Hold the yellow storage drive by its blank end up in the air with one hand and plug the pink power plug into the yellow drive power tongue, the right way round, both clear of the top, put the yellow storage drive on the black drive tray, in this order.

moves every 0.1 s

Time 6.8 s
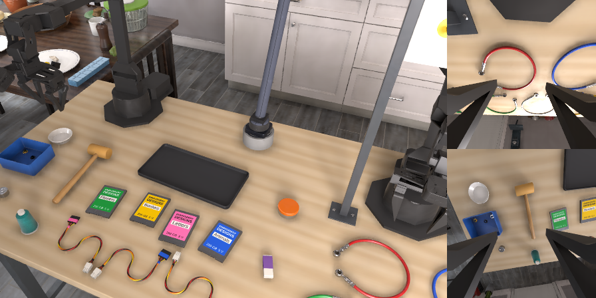C541 R392632447501600502588500452066 L606660375483593468587499451066

R500494499498500501500 L499496498499500501500
R502496495
R506500487 L499496498
R514505477499499502500
R524510466499498503500
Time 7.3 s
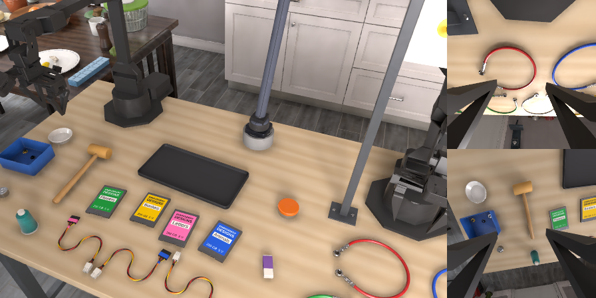C541 R393634443500600503588501452066 L606660375482593468587500451066

R534515458499496503500
R544521452499495503500
R552525451499495504500
R558527453498495504500
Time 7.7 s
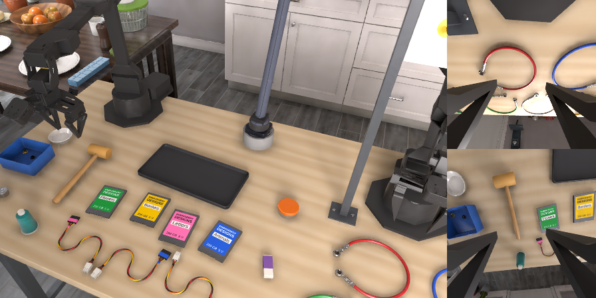C541 R407643430497600505589505455066 L606660375482593468587500451066

R563528457498495504500
R565527461497495504500
R566529465497495503500
R567530468497495503500
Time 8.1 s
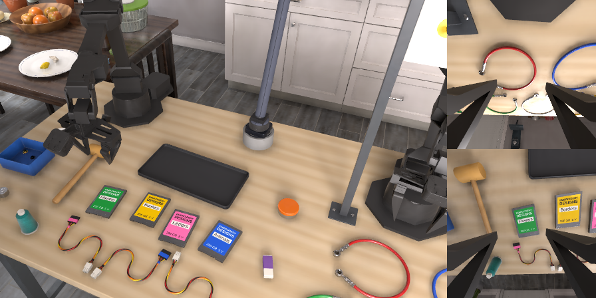C541 R427655419493600505591509460066 L606660375482593468587500451066

R564534468497496503500
R561538466497496503500
R554539467497496503500
R546537470
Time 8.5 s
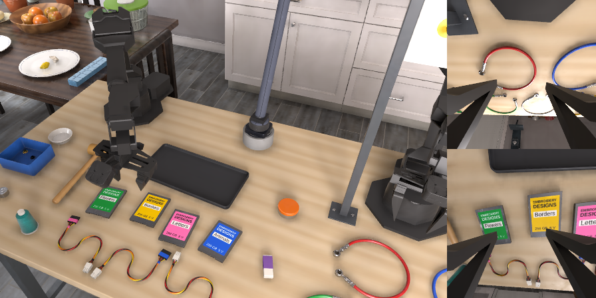C541 R445669410489599505592512464066 L606660375482593468587500451066

R537530475497497501500
R528521480497498501500
R519511485
R512501489
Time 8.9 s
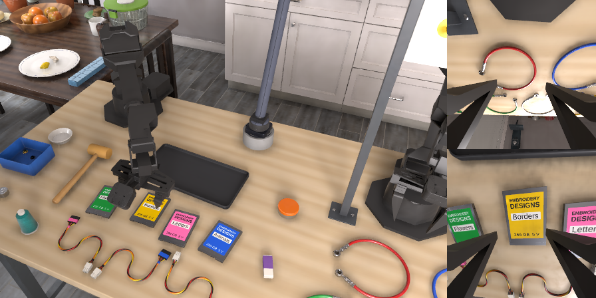C541 R453679406487599505593514465066 L606660375482593468587500451066

hold
hold
hold
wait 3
R505496491498499499500
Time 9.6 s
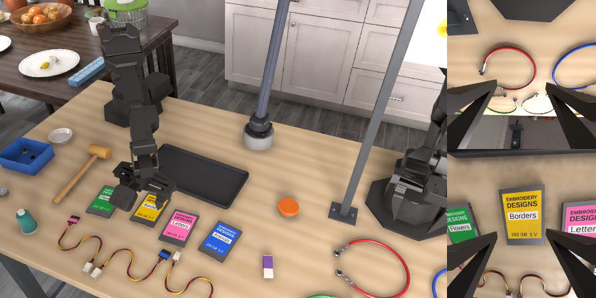C541 R453679405487599504593514465066 L606660375482593468587500451066

R506501487498498498500
R506506485
R505507485497498498500
R502508489498499499500
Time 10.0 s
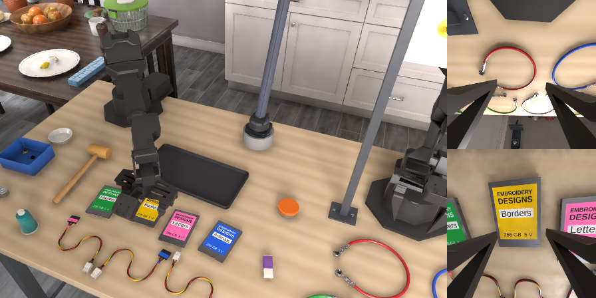C541 R455684403488599505594513467066 L606660375482593468587500451066

R499509494498500500500
R498506497
R497502497
R496494497498500499500
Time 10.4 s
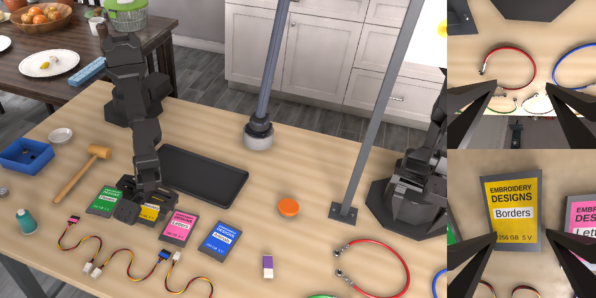C541 R455687402487599504594513468066 L606660375482593468587500451066

R494487497497500499500
R493485497
R491484497496500499500
R491484497
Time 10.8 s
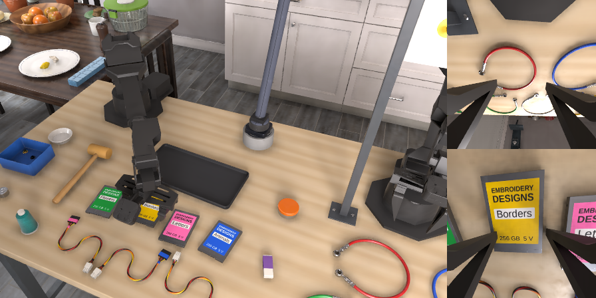C541 R454687403488599504594513468066 L606660375482593468587500451066

hold
R493484496
hold
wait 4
R496488497497501497500
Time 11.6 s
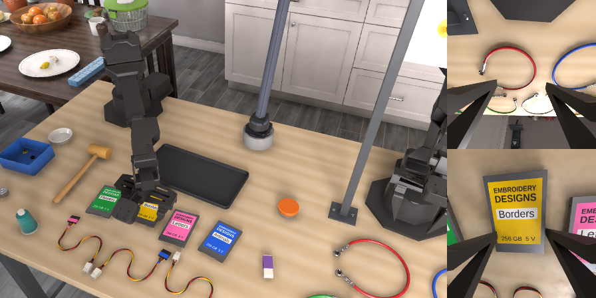C541 R454687403488599504594513468066 L606660375482593468587500451066

R498492498498501495500
R499494499
R499495500
R499495500499501498500
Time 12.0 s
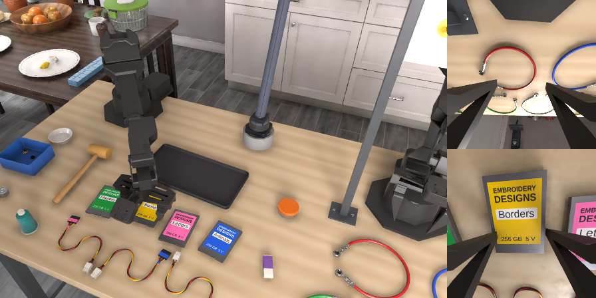C541 R454687403491600503594509468066 L606660375482593468587500451066

R499496500499501498497
R501499499500500499500
R503502499500500500500
R504503498501500500497
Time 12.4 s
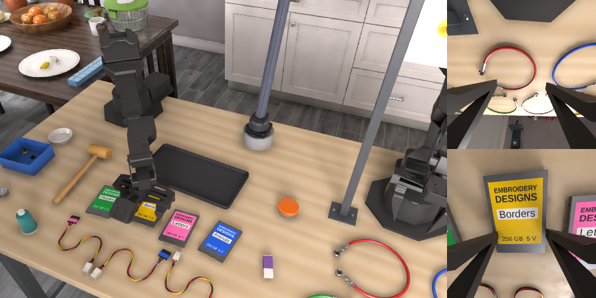C541 R454687403492600503594509467063 L606660375482593468587500451066

hold
R504504498
hold
hold
hold
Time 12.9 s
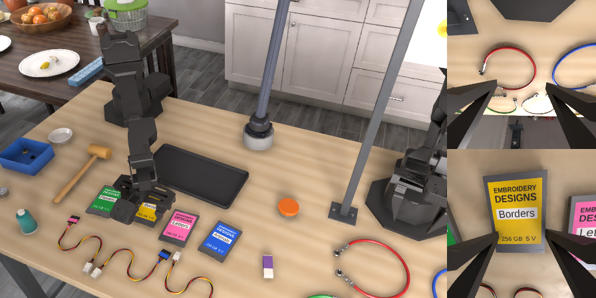C541 R454687403491599504594510468062 L606660375482593468587500451066

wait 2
R502499499498500497500
R500495500496500493500
R499492500494500488500
R497490501493500483500
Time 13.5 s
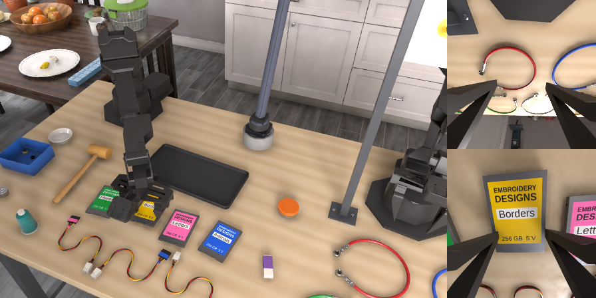C541 R454687403498600501595502468062 L606660375482593468587500451066

R495489502492500479500
R494489502490500475500
R492489503489500472500
R491489504489500470500
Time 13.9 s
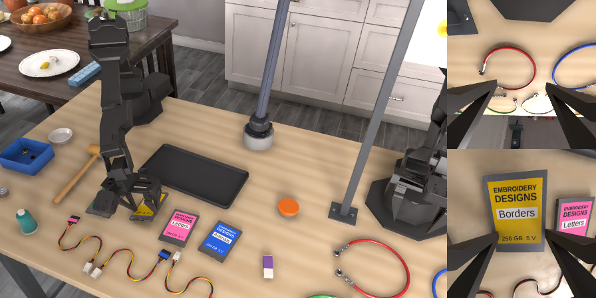C541 R453684404525596491592474472062 L606660375482593468587500451066

R490490504489501471500
R489491504491501474500
R490494503494502482500
R492496502
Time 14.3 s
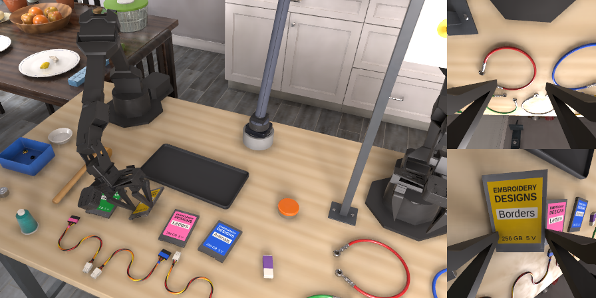C541 R451682405550585483582448476061 L606660375482593468587500451066

hold
R494498501499502499500
hold
hold
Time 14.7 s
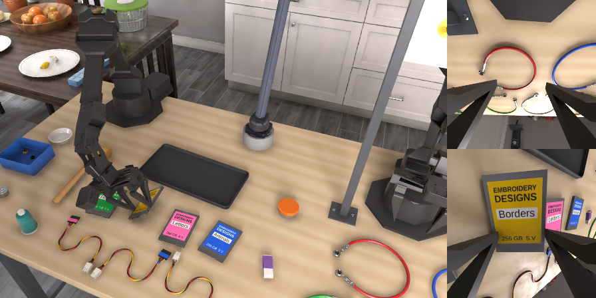C541 R451682405551584482580446476061 L606660375482593468587500451066

hold
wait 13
R495504504501499498500
R496508507501497495491
R495508508500497490500
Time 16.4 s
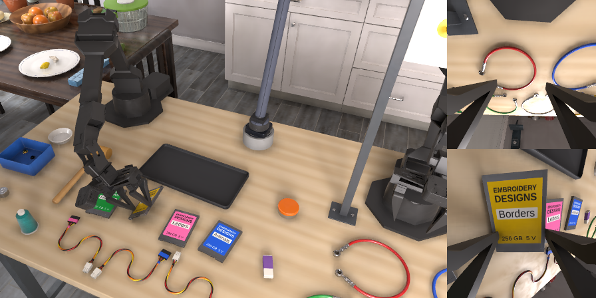C541 R451682405553583482579444477060 L606660375482593468587500451066

R493506508498498486486
R493505508498499483500
R492506508498500482489
R491504508498500483500
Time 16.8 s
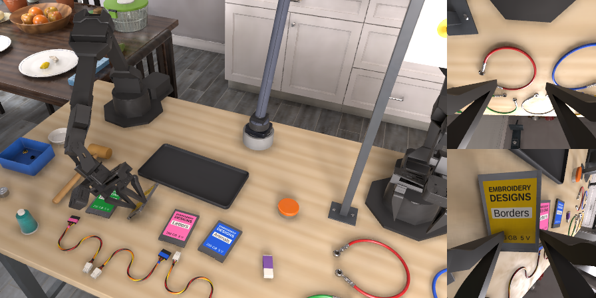C541 R450679405568571479568429482045 L606660375482593468587500451066

R491505508498501484488
R491504508499501486500
R490505508499501488490
R491504508500500490500
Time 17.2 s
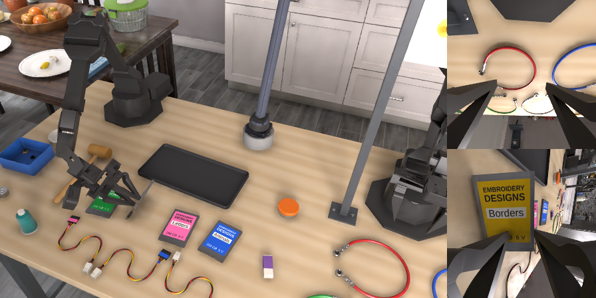C541 R448677406579556475555417486033 L606660375482593468587500451066

R490505508500500491491
R490504507500500492500
R490504507500501492494
R491493501497501492500
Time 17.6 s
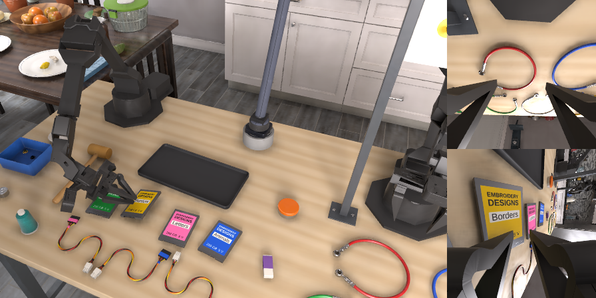C541 R446679408584549476547413486021 L606660375482593468587500451066

R493491500497501493500
R492492501497501492500
R490493501497501492500
R488495502497501493500
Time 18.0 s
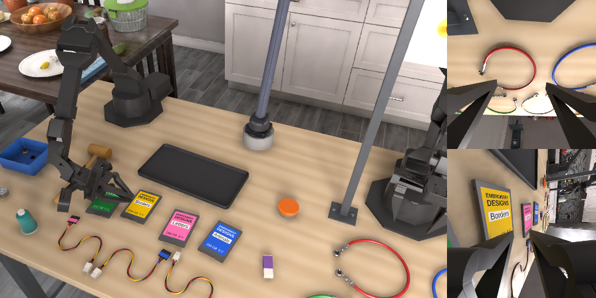C541 R444678409587542475540409488021 L606660375482593468587500451066

R487496503
R490496502
R494496501499500499500
hold
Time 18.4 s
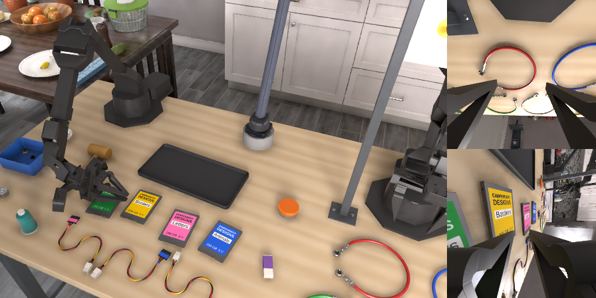C541 R441678410589538474536408488021 L606660375482593468587500451066

hold
hold
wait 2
R502483495498500502540
R505472493498500505540
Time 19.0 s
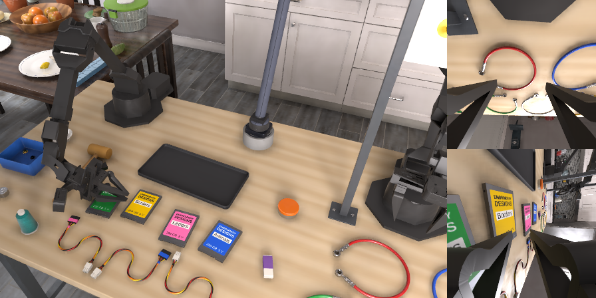C541 R441678410588539475537408486028 L606660375482593468587500451066

R509467490499500512540
R513465489499500519533
R516473489502500527500
R517480489504500534500
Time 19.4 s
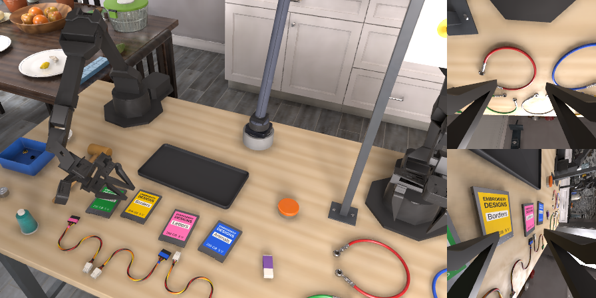C541 R444674409578558478554419479064 L606660375482593468587500451066

R518485488505500539500
R519488487505499542500
R519494487507498544500
R518498488508498544500
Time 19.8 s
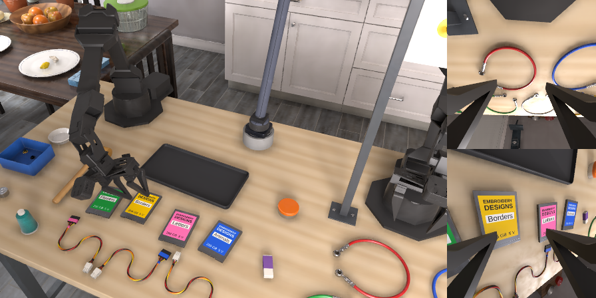C541 R450675407545589488583454470066 L606660375482593468587500451066

R517500488509499543500
R515501490509499541500
R513497490507499537500
R511494490505499532500
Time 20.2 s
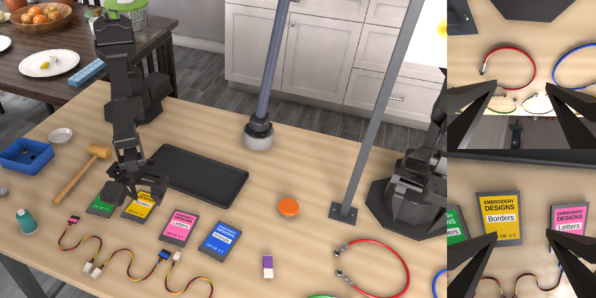C541 R455678406502600501594498467066 L606660375482593468587500451066

R507492492503499521500
R504491493
R501490494498500504500
hold
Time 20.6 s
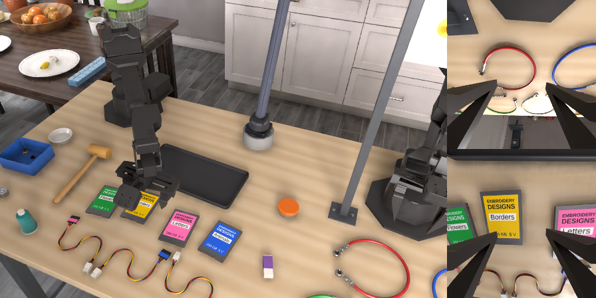C541 R456678405488599504594513468066 L606660375482593468587500451066

R502491494
hold
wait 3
R493493495497501499500
R484497495496501499500
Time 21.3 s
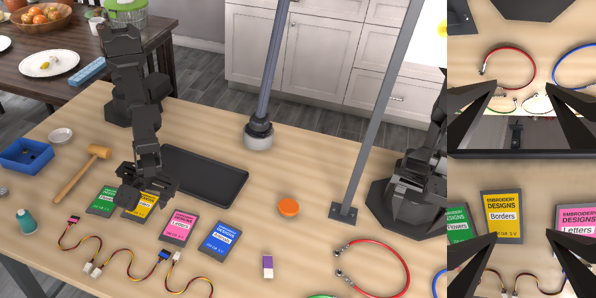C541 R455678405488599504594513468066 L606660375482593468587500451066

R476505496497502500500
R471509497498503500500
R477510497498503500500
R487511498499502500500
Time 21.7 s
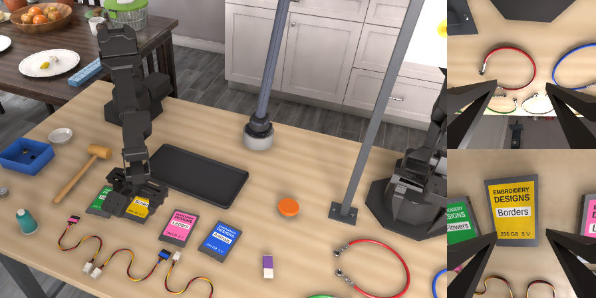C541 R448684405487599504593513465066 L606660375482593468587500451066

R494509498
hold
R496496498497500499500
R494487497496500499500
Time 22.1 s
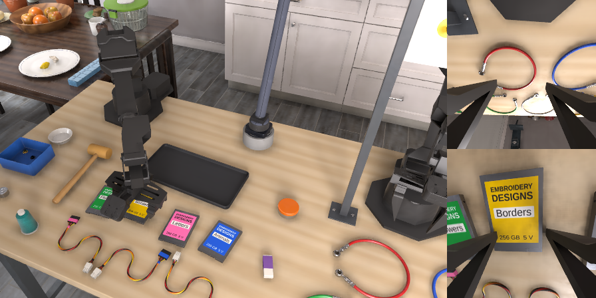C541 R448687405488599504593513465066 L606660375482593468587500451066

R492485497
R491485498
R491485498
hold
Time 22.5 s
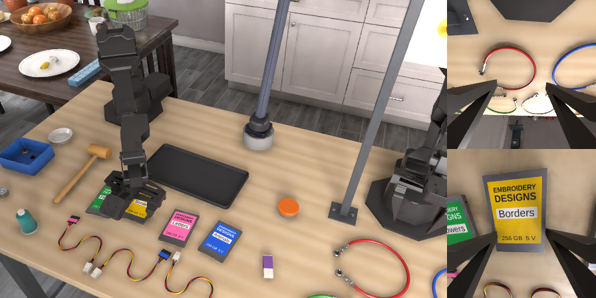C541 R447687405488599504593513465066 L606660375482593468587500451066

R493485496
hold
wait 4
R496489497497500497500
R498492498497500495500
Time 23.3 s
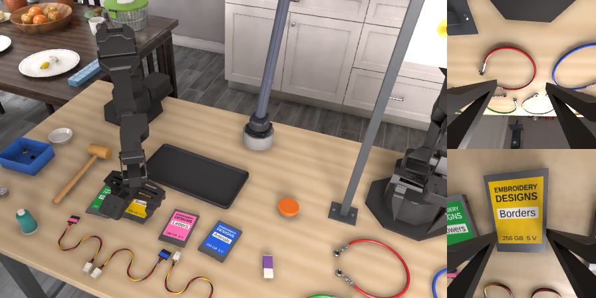C541 R447687405489599504593512466066 L606660375482593468587500451066

R499494499
R499495499498501497500
R499496500
R500496500499501499497
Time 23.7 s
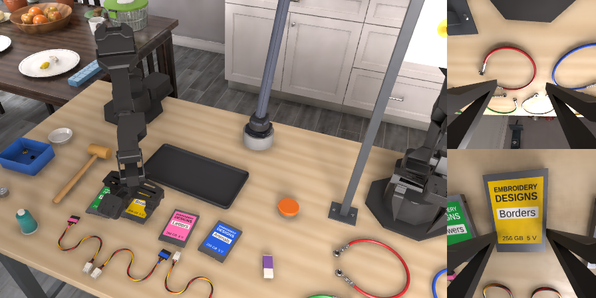C541 R447687405491600503593509466066 L606660375482593468587500451066

R501499499
R503501498500500500500
R504502497
R504503497500501500500
hold
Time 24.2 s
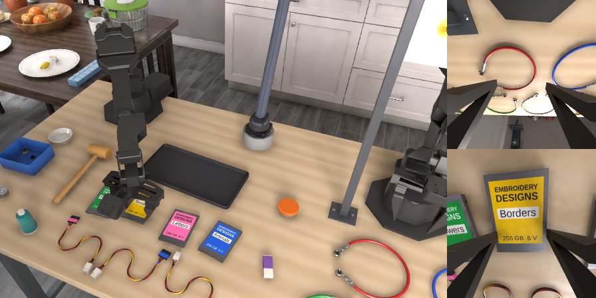C541 R447687405491600503593510465065 L606660375482593468587500451066

hold
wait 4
R502498499498500496500
R500494500496500493500
R498491500494499488500
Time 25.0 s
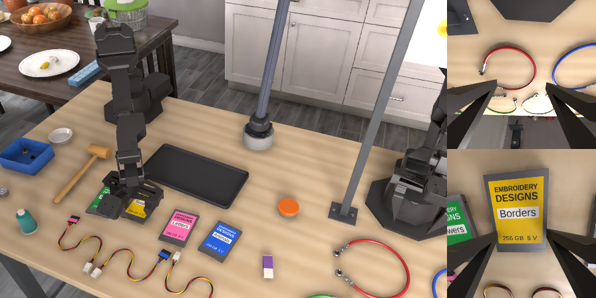C541 R447687405493600503593508465065 L606660375482593468587500451066

R497490501492499483500
R495489501491499479500
R493489502490500475500
R492489503489500472500
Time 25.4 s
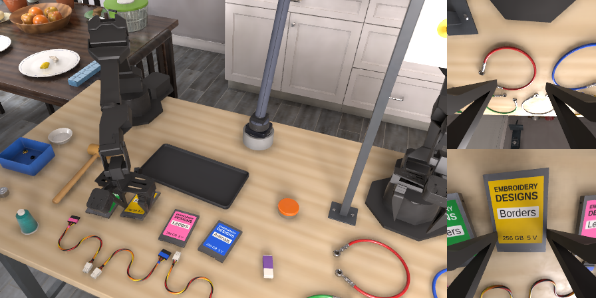C541 R446685406513599495594486468064 L606660375482593468587500451066

R490489503488501471500
R489490504488501472500
R489492504490502474500
R490494503493502482500
